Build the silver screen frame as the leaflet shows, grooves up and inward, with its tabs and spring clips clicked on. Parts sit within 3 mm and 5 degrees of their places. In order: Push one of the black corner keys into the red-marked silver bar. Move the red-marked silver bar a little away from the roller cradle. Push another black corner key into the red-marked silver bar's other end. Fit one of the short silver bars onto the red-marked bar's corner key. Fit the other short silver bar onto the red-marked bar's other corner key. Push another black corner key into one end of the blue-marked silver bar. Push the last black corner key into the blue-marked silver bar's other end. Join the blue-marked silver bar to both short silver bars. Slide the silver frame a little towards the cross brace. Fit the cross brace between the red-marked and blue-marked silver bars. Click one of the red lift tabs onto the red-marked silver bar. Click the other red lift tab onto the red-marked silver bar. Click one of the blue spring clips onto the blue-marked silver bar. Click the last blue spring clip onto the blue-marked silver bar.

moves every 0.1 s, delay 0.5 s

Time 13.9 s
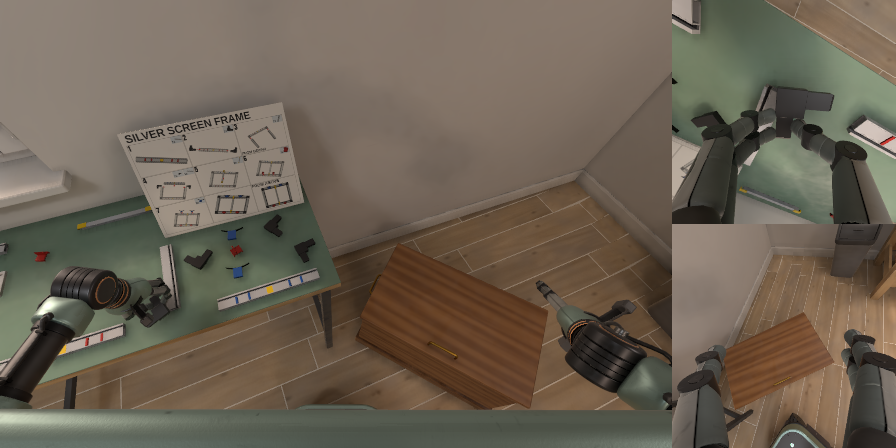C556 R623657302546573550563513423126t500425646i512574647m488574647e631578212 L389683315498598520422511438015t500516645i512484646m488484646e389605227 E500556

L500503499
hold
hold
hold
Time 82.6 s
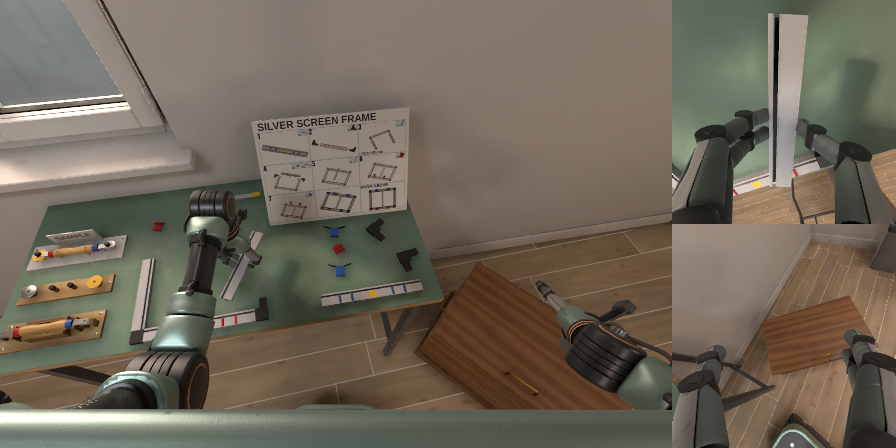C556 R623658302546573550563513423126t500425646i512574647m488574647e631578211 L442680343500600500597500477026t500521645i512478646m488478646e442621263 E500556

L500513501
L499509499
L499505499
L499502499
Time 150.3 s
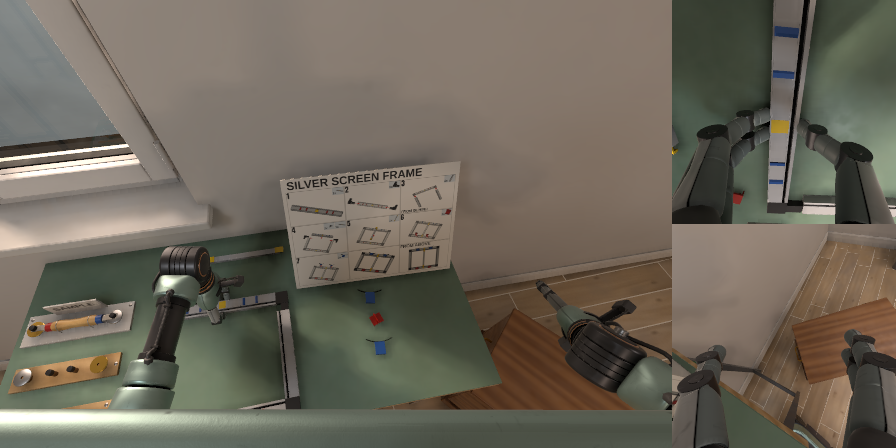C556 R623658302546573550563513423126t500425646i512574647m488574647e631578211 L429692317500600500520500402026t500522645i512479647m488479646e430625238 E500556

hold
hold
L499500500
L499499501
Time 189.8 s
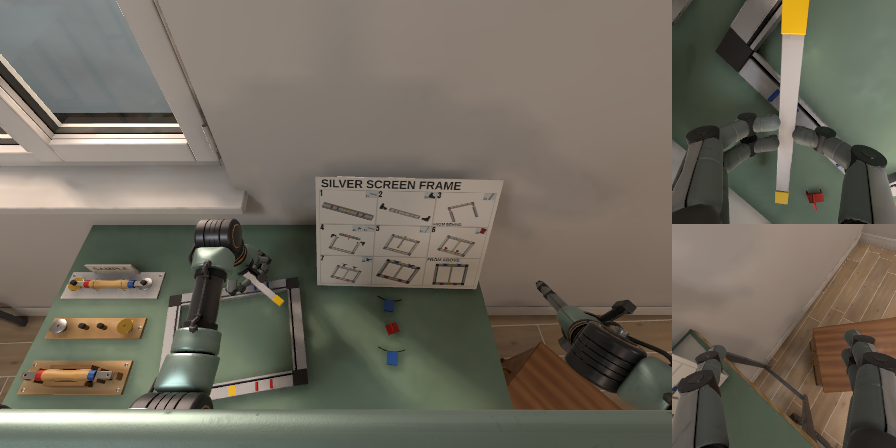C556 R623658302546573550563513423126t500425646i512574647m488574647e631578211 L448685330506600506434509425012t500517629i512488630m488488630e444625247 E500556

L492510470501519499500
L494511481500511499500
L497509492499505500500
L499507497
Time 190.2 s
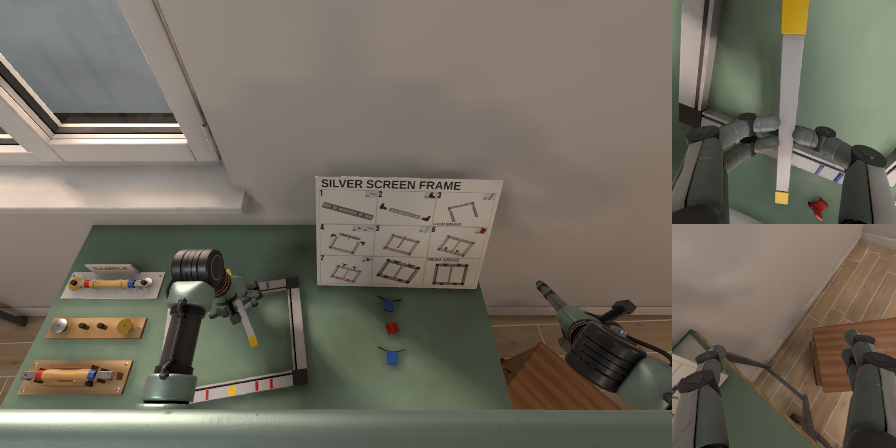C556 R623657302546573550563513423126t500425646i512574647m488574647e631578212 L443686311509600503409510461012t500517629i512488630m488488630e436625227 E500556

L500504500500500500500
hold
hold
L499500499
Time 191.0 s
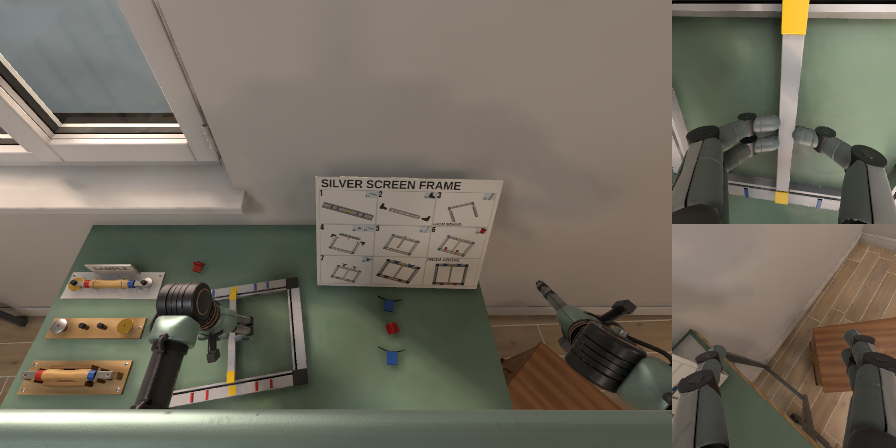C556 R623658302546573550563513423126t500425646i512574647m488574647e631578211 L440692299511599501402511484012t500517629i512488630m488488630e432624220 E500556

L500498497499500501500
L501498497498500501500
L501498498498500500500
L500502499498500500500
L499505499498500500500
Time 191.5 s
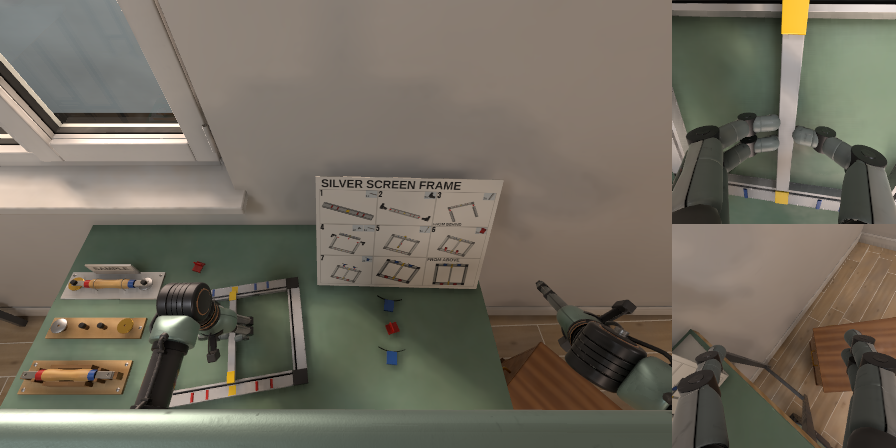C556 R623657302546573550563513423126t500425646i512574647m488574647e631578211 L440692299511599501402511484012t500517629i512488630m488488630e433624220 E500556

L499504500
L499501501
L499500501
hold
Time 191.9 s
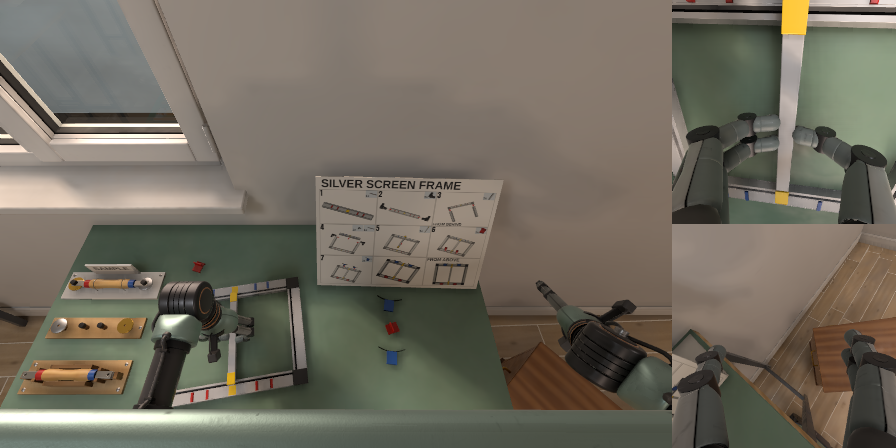C556 R623657302546573550563513423126t500425646i512574647m488574647e631578212 L441692298510599499402510483012t500517629i512488630m488488630e434624220 E500556

L499501500501500500500
L499502500502500500500
L499503499502500500500
L499502499502500500500
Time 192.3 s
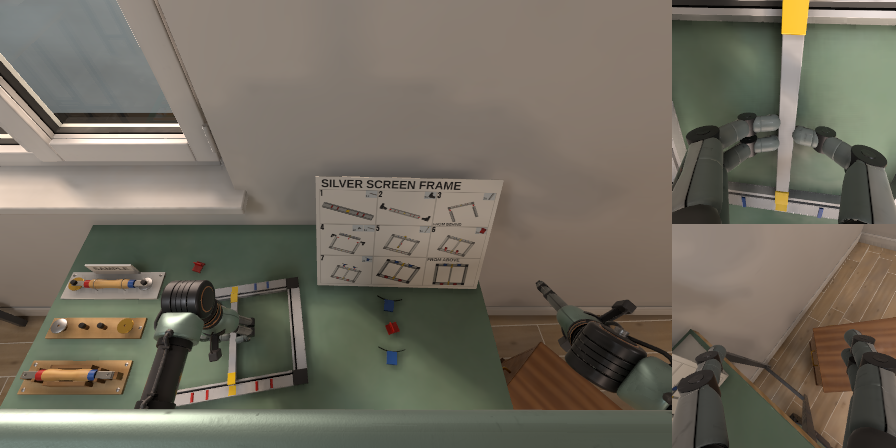C556 R623657302546573550563513423126t500425646i512574647m488574647e631578211 L441693299510599497402510483012t500517629i512488630m488488630e434624222 E500556

L500501498
L500501498501500500500
hold
L499500499501500500500
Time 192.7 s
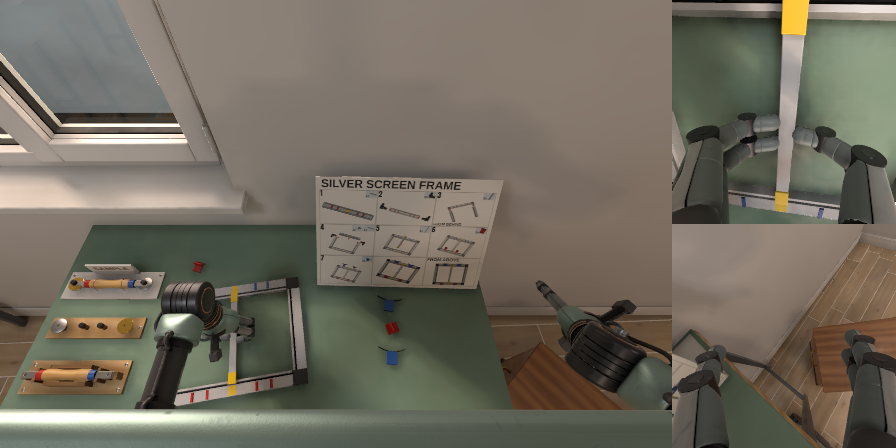C556 R623657302546573550563513423126t500425646i512574647m488574647e631578211 L441694299510599499402510484012t500517629i512488630m488488630e434624221 E500556

hold
hold
Lt500496498i500503498m500503499
L499499499t500498500i500501500m500501500
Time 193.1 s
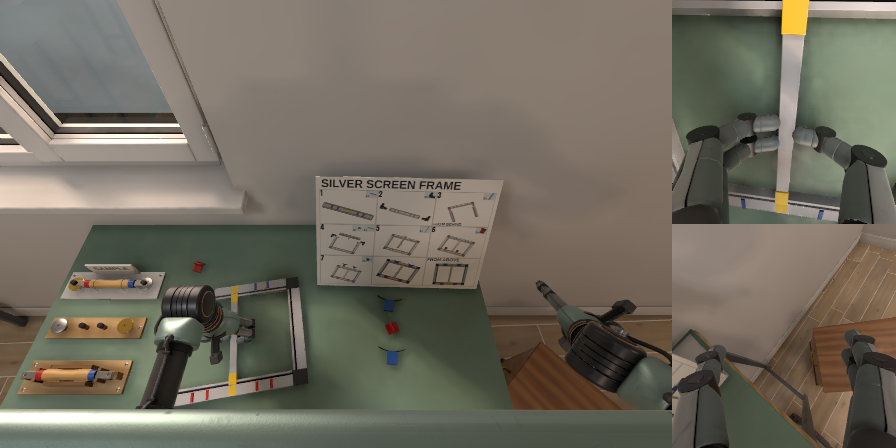C556 R623657302546573550563513423126t500425646i512574647m488574647e631578212 L441695299510599501402510484012t500517629i512488630m488488630e434624220 E500556

L500498499t500501500i500499500m500499500
L500497499t500502500i500498500m500498500
L500492499t500504499i500497499m500497499
L497486501502500501500t500504500i500496500m500496500
L489477510512500504500t500504500i500493500m500493500
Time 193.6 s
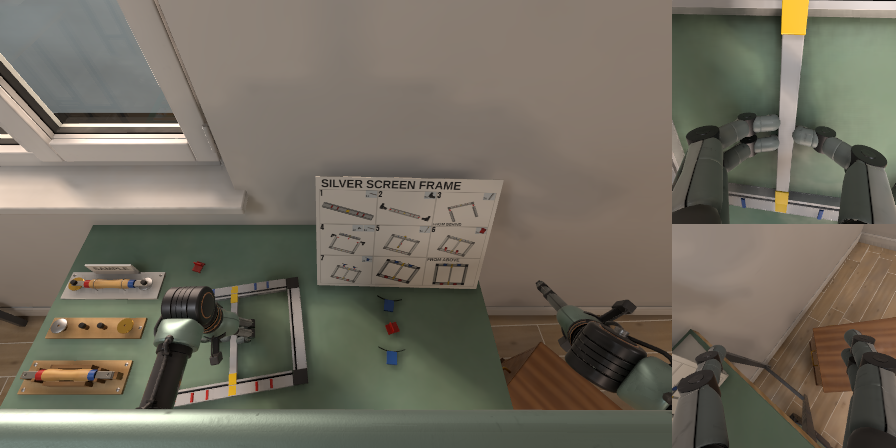C556 R623657302546573550563513423126t500425646i512574647m488574647e631578211 L441695299510599501402510484012t500517629i512488631m488488630e434624220 E500556

L480472519522499507500t500502500
L474476525528498509500
L474484526528498510500
L482491518520499507500t500500501
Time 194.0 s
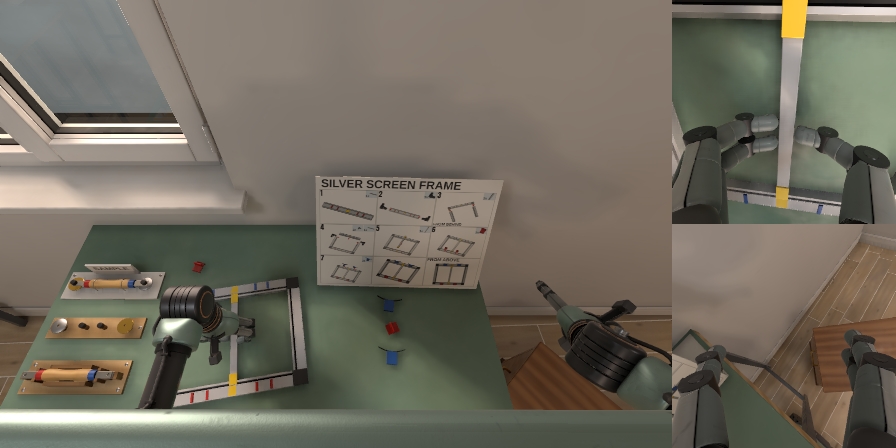C556 R623657302546573550563513423126t500425646i512574647m488574647e631578211 L441693299510600502402510484017t500520629i512486630m488486630e434624219 E500556

L491496509511500504500
hold
hold
hold
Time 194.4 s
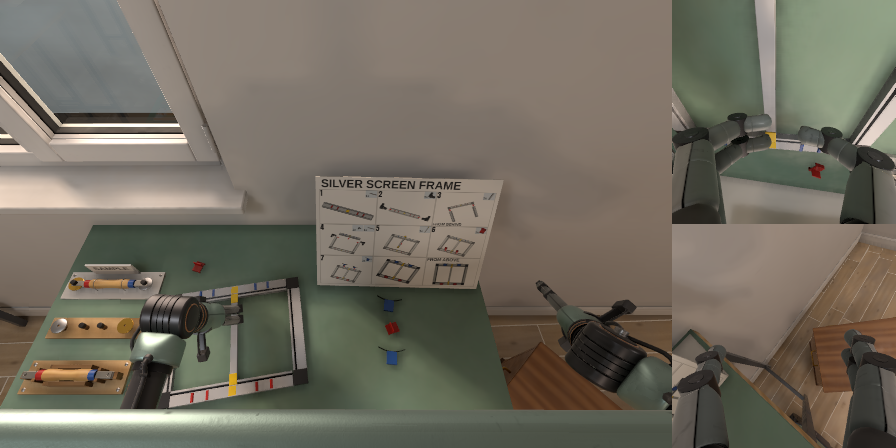C556 R623657302546573550563513423126t500425646i512574647m488574647e631578212 L431682310497593538401503484026t500523629i512480631m488480630e428620209 E500556

L499500499
Li500499500
Lt500506506i500494506m500494506
Lt500521515i500478515m500477515
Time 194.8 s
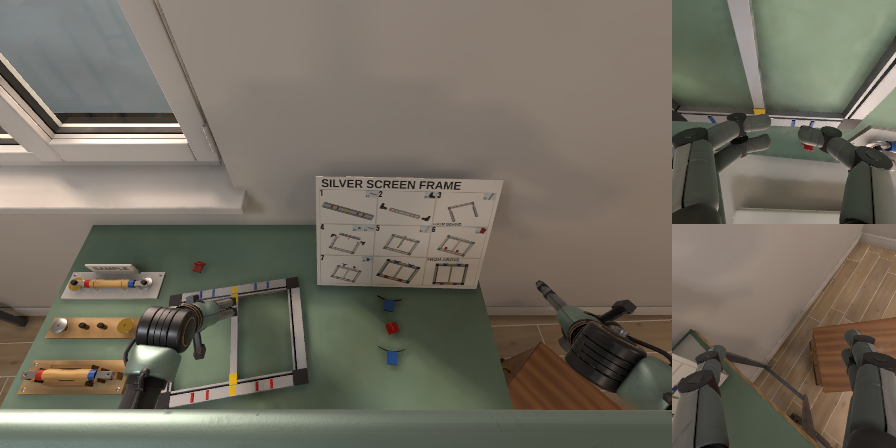C556 R623657302546573550563513423126t500425646i512574647m488574647e631578212 L428681312493588546401501484026t500523630i512479631m488479630e427619207 E500556

Lt500536517i500459517m500459517
Lt500542511i500454510m500454510
Lt500530503
Lt500520498m500483498
hold
Li500498499
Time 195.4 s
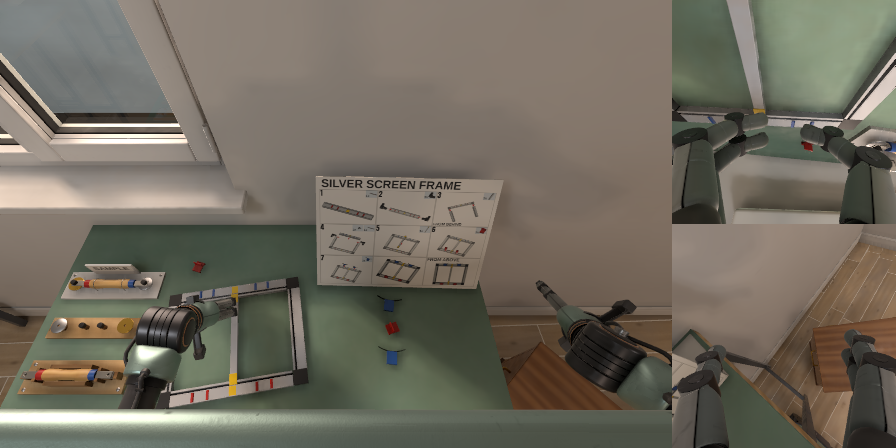C556 R623657302546573550563513423126t500425646i512574647m488574647e631578212 L428681312493588546401501484050t500534640i512467641m488467641e427619207 E500556

L499499500t500497499i500503499m500504500
L498498503499497498500t500488500i500511500m500512500
L496497506498494497500i500511500m500512500
L493496510497491496500t500490500i500511500m500511500
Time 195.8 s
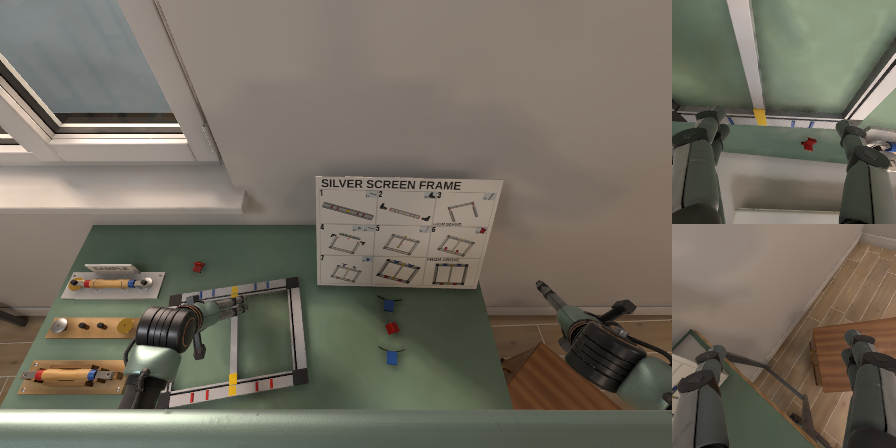C556 R623657302546573550563513423126t500425646i512574647m488574647e631578212 L428681312493588546401501484126t500572647i512427647m488427647e427619207 E500556

L492496513497489494500t500493499i500510499m500511499
L491495514496488494500t500494500i500511500m500511500
L491496513496488494500t500494500i500511500m500511500
L491496514496487494500t500494500i500512500m500512500
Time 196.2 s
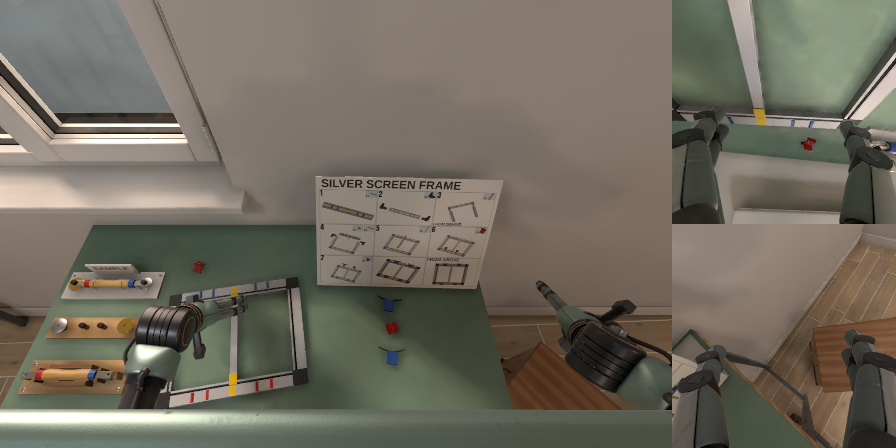C556 R623657302546573550563513423126t500425646i512574647m488574647e631578212 L428681313494589546402502483122t500570646i512431647m488431647e427620207 E500556

L491496514496487494500t500493500i500511500m500512500
L491497514495487495500t500492500i500511500m500512500
L491497514495487495500t500491500i500512500m500512500
L492497513496487495500t500491500i500512500m500512500
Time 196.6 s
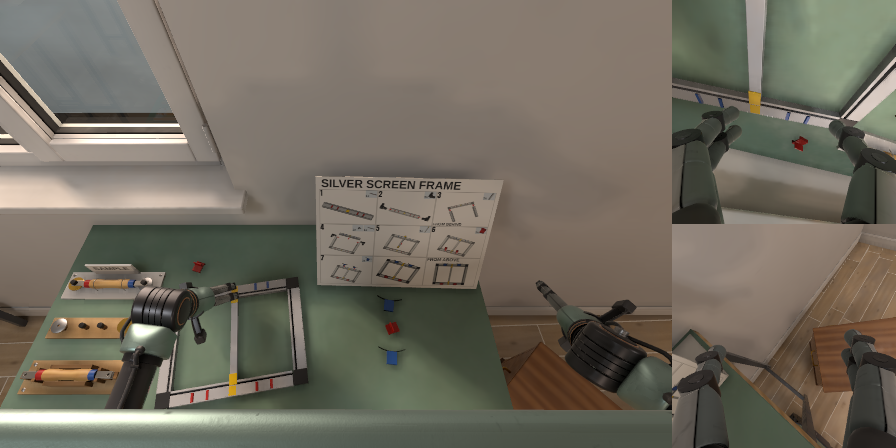C556 R623657302546573550563513423126t500425646i512574647m488574647e631578212 L425679318494591540406508467097t500559646i512445647m488446647e423621215 E500556

L492498513496487496500t500491500i500512500m500512500
L492499513495488496500t500491500i500512500m500512500
L491499514495487496500t500489500i500511500m500505500
L491499513495487496500t500488500i500506500m500505500
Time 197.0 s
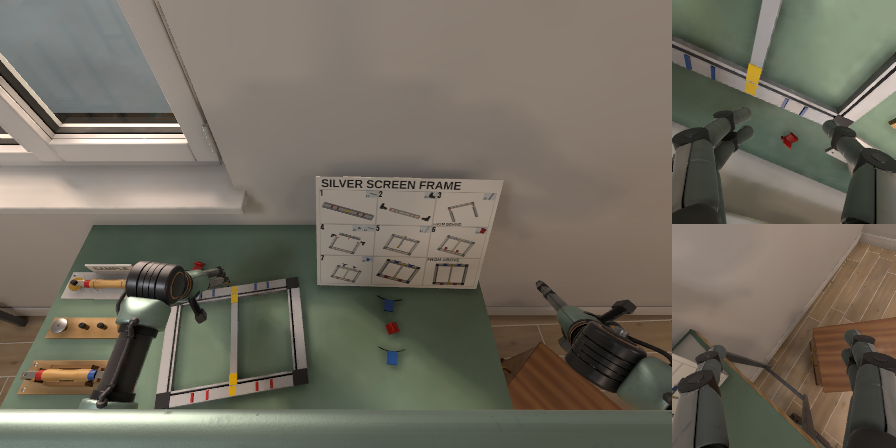C556 R623657302546573550563513423126t500425646i512574647m488574647e631578212 L421678324494594533415513449076t500551646i512458647m488459647e420622225 E500556

L492499513495487496500t500488500i500504500m500504500
L492500513495487497500t500491500i500501500m500501500
L492501513495487497500t500497499i500504499m500504499
L492501513495487497500t500496500i500501500m500501500
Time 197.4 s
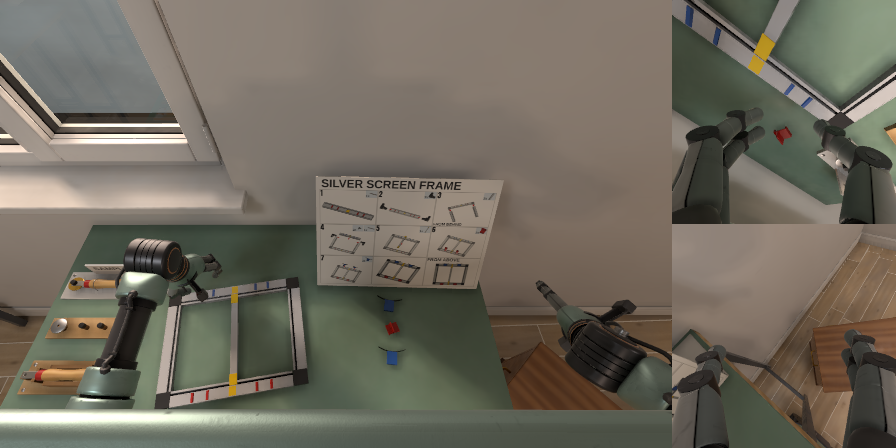C556 R623657302546573550563513423126t500425646i512574647m488574647e631578211 L418677330495597525427514433052t500541646i512471647m488473647e418622236 E500556

L491501513495487497500t500497499i500502499m500502499
L491502513495487498500t500493498i500504499m500504499
L491502513494487498500t500499500i500501500m500501500
L492502512494487498500t500496499i500502500m500502500
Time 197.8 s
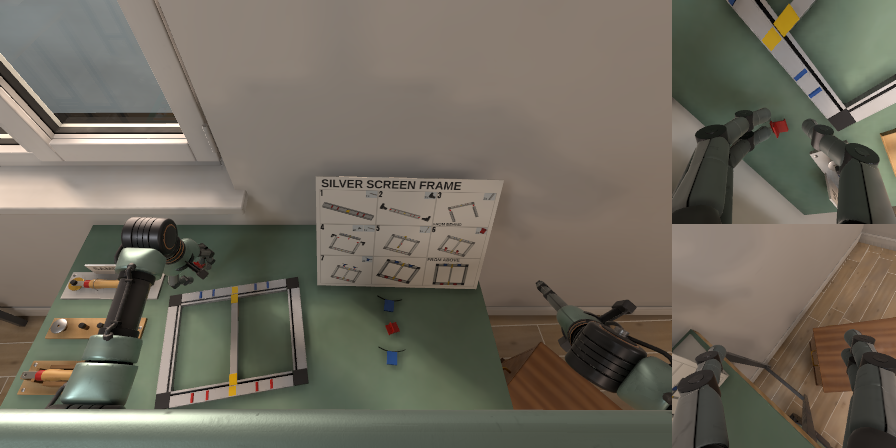C556 R623657302546573550563513423126t500425646i512574647m488574647e631578211 L414678336497599517443512419033t500528646i512478647m488478647e417621246 E500556

L493503512495488499500t500500501i500498501m500498501
L495505508497492499500
L497505503499496500500t500501501
L498503500500498500500
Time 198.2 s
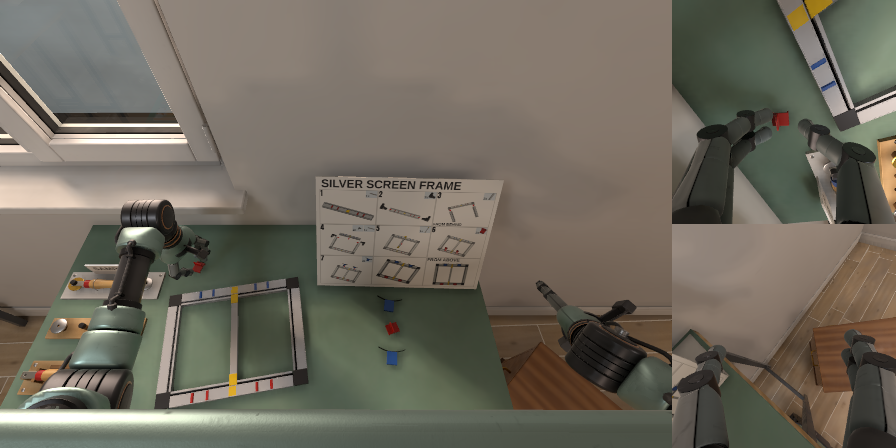C556 R623657302546573550563513423126t500425646i512574647m488574647e631578211 L410679342498600507463506407025t500522645i512481646m488481646e418618260 E500556

L499501499i500499500
L499501499
hold
hold
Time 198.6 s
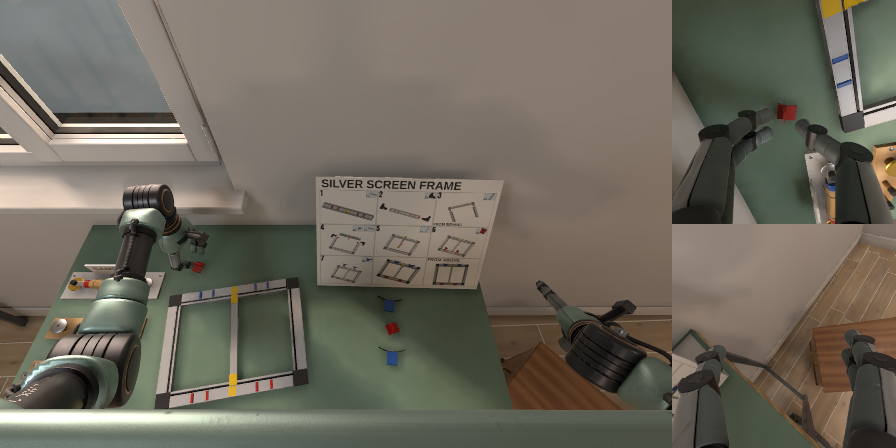C556 R623658302546573550563513423126t500425646i512574647m488574647e631578211 L408681346500600500477500403025t500522645i512480647m488480647e418615267 E500556

hold
L500499499
hold
hold
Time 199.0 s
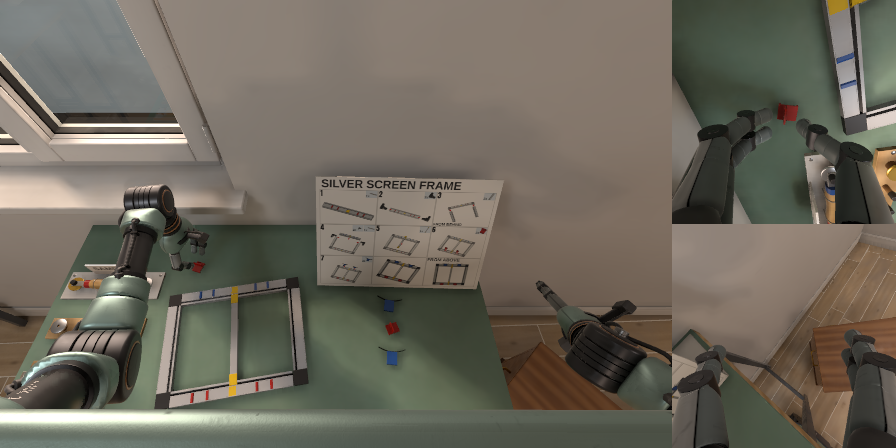C556 R623657302546573550563513423126t500425646i512574647m488574647e631578211 L408682347500600500478500402026t500522646i512479647m488479647e419615268 E500556

L499504499500503500500t500495500i500505500m500505500
L499508498500505500500
L499511499500505500500t500495500i500505500m500505500
L499512499t500495500i500506500m500505500
L499511499500502500500t500495500i500506500m500505500
L500508499t500495500i500506500m500505500
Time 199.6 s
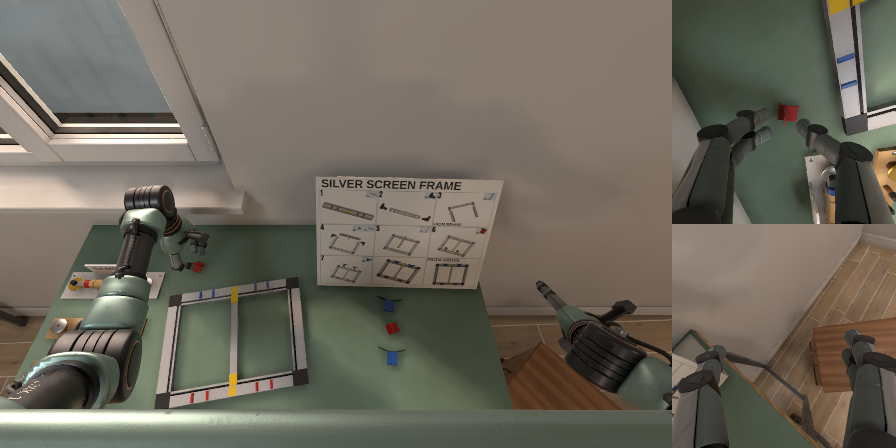C556 R623657302546573550563513423126t500425646i512574647m488574647e631578211 L407683347500600500476500403025t500521646i512480647m488480647e419615268 E500556

L500504499t500495500i500506500m500505500
L500501500t500495500i500506500m500505500
Lt500495500i500506500m500505500
Lt500495500m500506500
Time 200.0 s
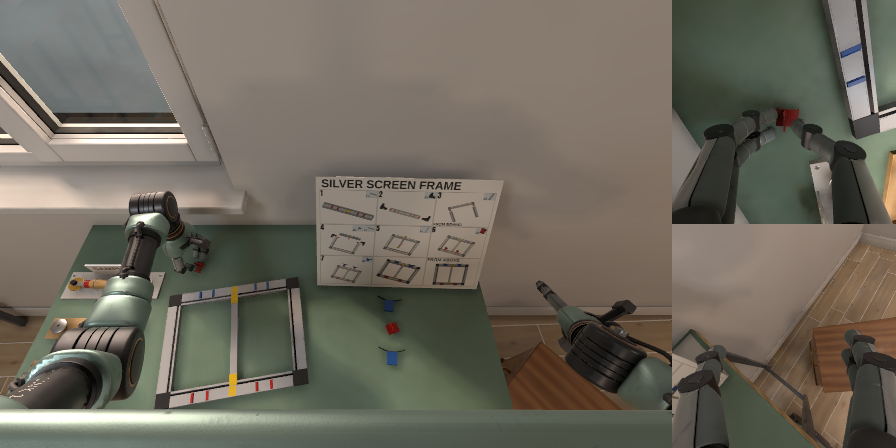C556 R623657302546573550563513423126t500425646i512574647m488574647e631578211 L407688346500600500471500404012t500515646i512486647m488486647e420614269 E500556

Lt500495498i500504498m500504498
L499500498t500488493i500509495m500509495
Lt500481489i500515492m500514492
Lt500480488i500516491m500515492
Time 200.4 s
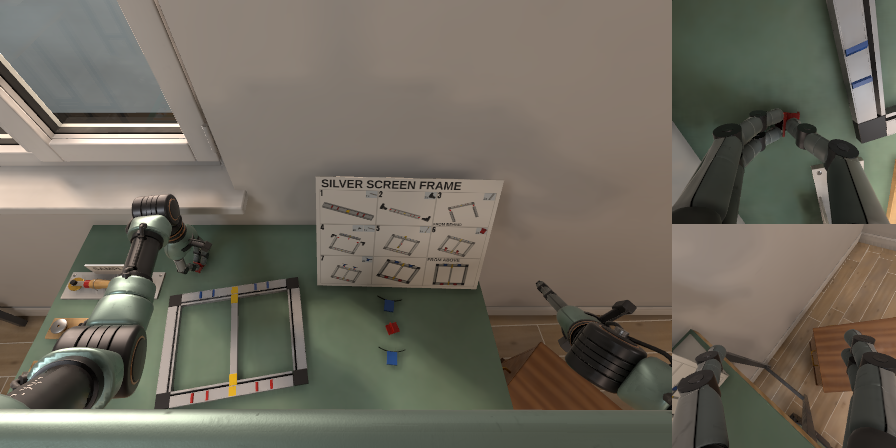C556 R623657302546573550563513423126t500425646i512574647m488574647e631578211 L407689347500600500471500404001t500510646i512493647m488491647e420614270 E500556

Lt500480489i500516492m500515493
hold
L500498499
L500492499
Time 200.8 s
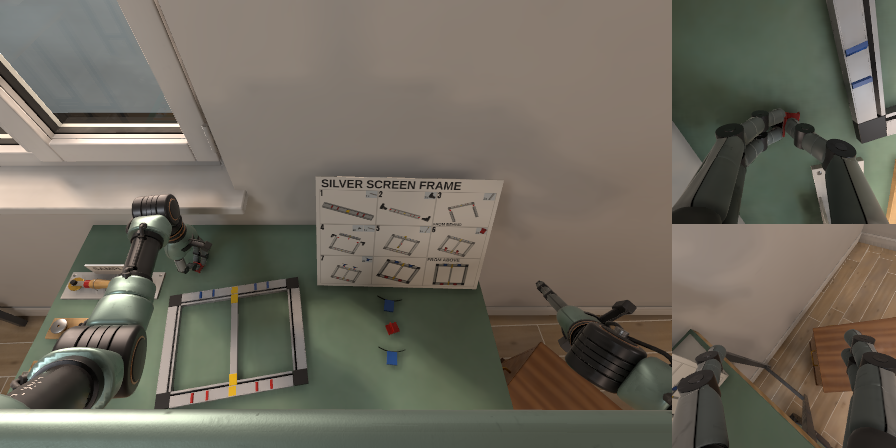C556 R623657302546573550563513423126t500425646i512574647m488574647e631578211 L407689346500600500471500404000t500508645i512494647m488493646e420614270 E500556

L500487497501499500500
L502486488507498502500
L504488477512496503500
L506489470515495503500
L508489465517495502500
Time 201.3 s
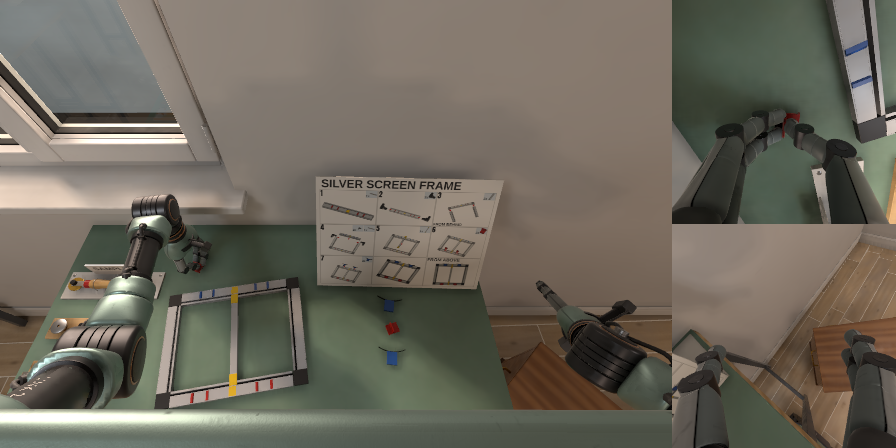C556 R623657302546573550563513423126t500425646i512574647m488574647e631578211 L407689346500600500471500404000t500508645i512494646m488493646e420615269 E500556

L510490458518494502500
L512491451518492502500
L513493448516492501500
L513494447512492499500
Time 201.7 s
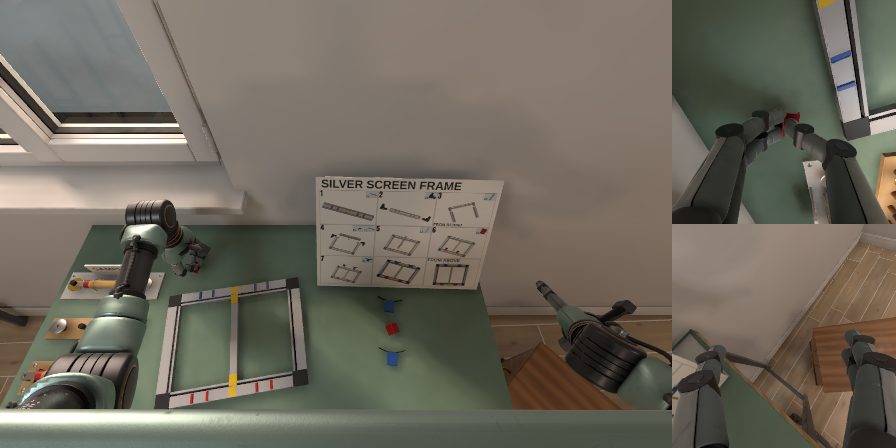C556 R623658302546573550563513423126t500425646i512574647m488574647e631578211 L408683340496599512475511404000t500508645i512494646m488493646e416620250 E500556

L513495448507492497500
L513497447501492496500
L512500449496492495500
L512502449491491494500
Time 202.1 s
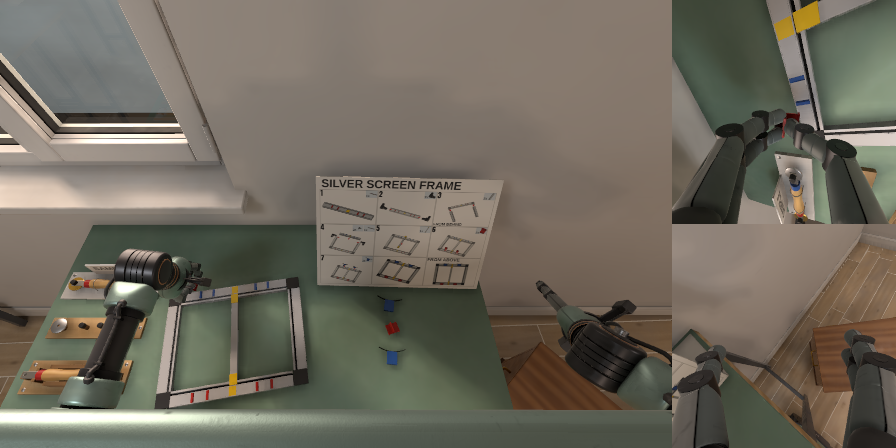C556 R623657302546573550563513423126t500425646i512574647m488574647e631578211 L413679322490593536484535408000t500508645i512494646m488493646e413619218 E500556

L512503448486491493500
L512505451481492493500
L511507454477492493500
L509508463478493493500
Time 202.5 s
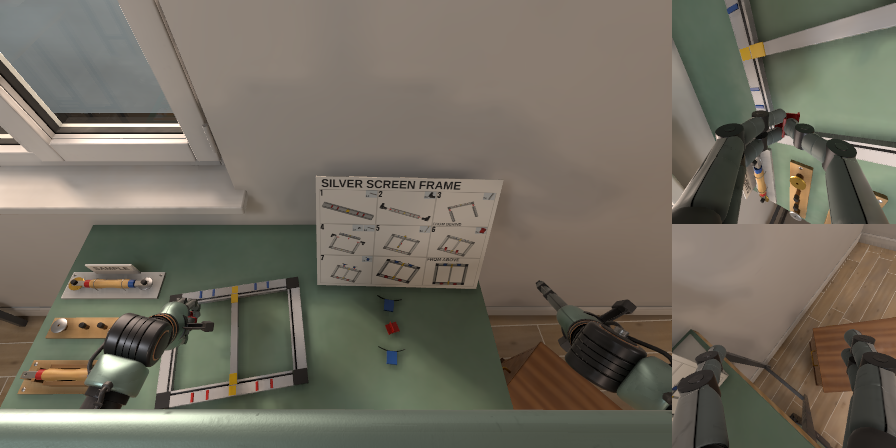C556 R623657302546573550563513423126t500425646i512574647m488574647e631578212 L419678300489590542496542409000t500508645i512494646m488493646e412610197 E500556

L506510476484495495500
L502510489492498498500
L501508496
L500505499
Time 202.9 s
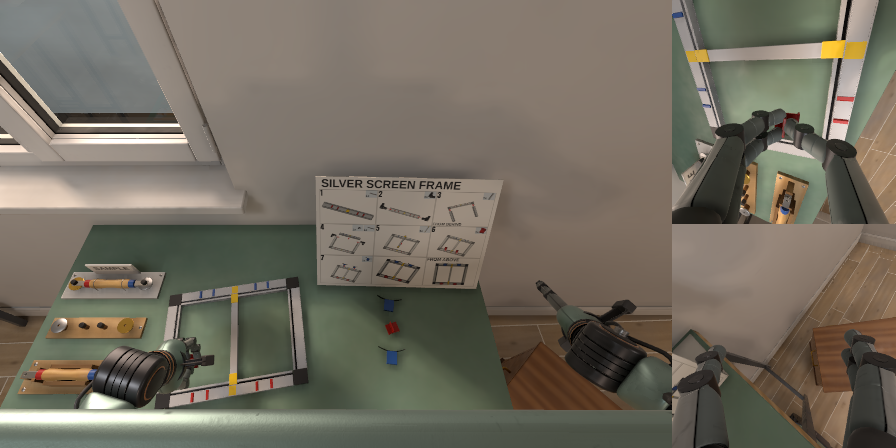C556 R623657302546573550563513423126t500425646i512574647m488574647e631578212 L425679278495598520512520403000t500508645i512494646m488493646e413606191 E500556

L499502500
hold
L499500500
hold
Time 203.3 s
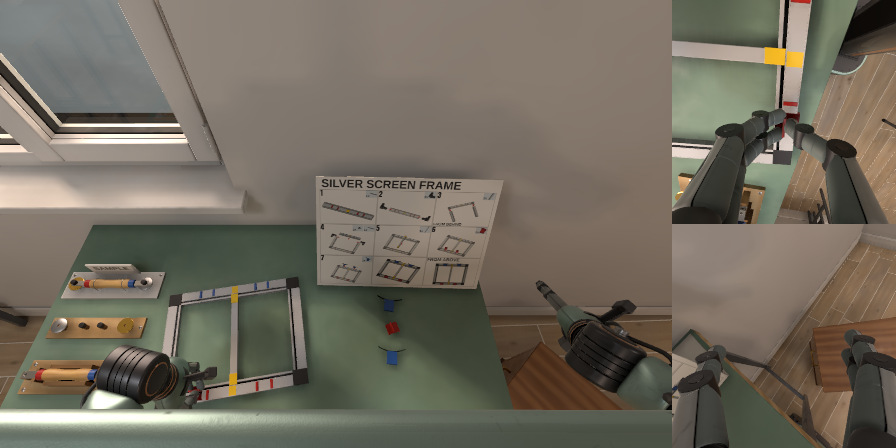C556 R623657302546573550563513423126t500425646i512574647m488574647e631578212 L428684268500600500519500402000t500508645i512494646m488493646e415607192 E500556

hold
hold
hold
hold
hold
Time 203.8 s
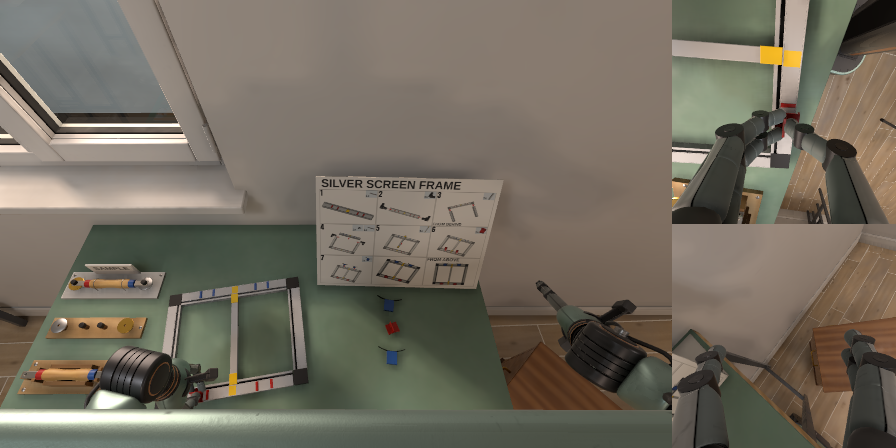C556 R623657302546573550563513423126t500425646i512574647m488574647e631578212 L427685268500600500519500402000t500508645i512494646m488493646e415608192 E500556

L500500500
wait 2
L499501499503500500500
L500502497507500501500
L500502496508499501500
L500501496508499501500
L500502498
L500504500
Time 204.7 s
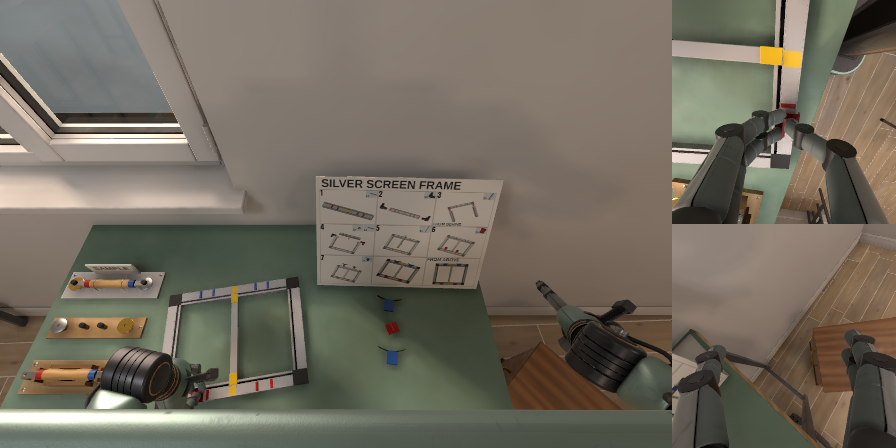C556 R623657302546573550563513423126t500425646i512574647m488574647e631578212 L427685268500600501519501402000t500508645i512494646m488493646e415607191 E500556

L499504502
L499502503
L499501503497500500500
L499501502493500499500
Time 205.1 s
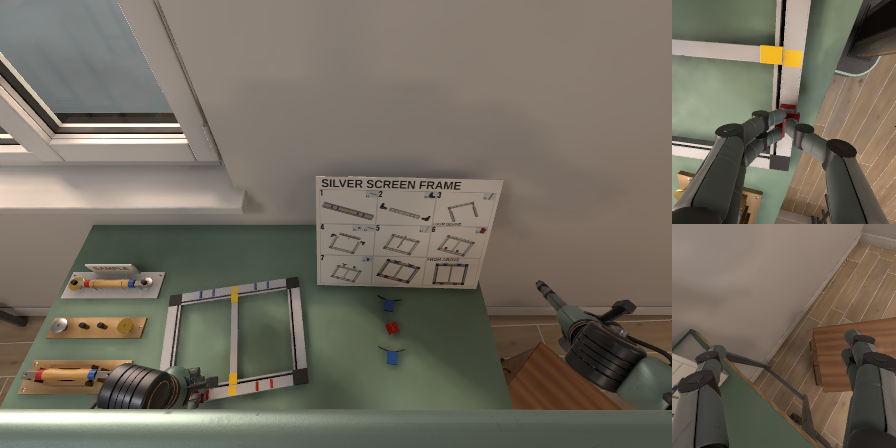C556 R623657302546573550563513423126t500425646i512574647m488574647e631578212 L428686267498599511519512403000t500508645i512494646m488493646e416604186 E500556

L499502502492500498500
L499502502493500499500
L499503502495500499500
L499504500
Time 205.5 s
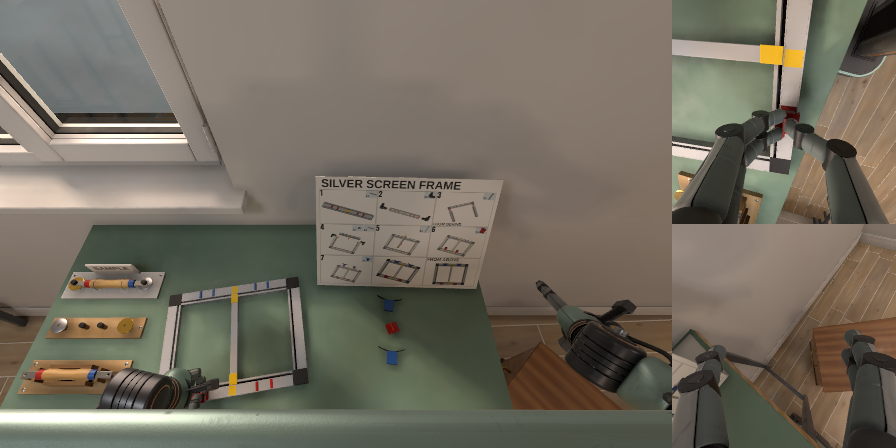C556 R623657302546573550563513423126t500425646i512574647m488574647e631578212 L427687268498599511519511403000t500508645i512494646m488493646e417605187 E500556

L499506500
L499509499
L499511499
L499513499
